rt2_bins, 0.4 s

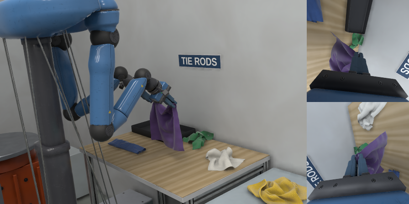R 430 -173 1160, 71 -1 -71, -71 1 -71, 10. L 432 17 1161, 71 0 -71, 71 0 71, 2. Base. Camera -632 -1452 1544, 58 78 -22, 79 -61 -9

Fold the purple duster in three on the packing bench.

0 128 128 128 128 128 128 241 128 128 128 128 128 128 255 128 128 128
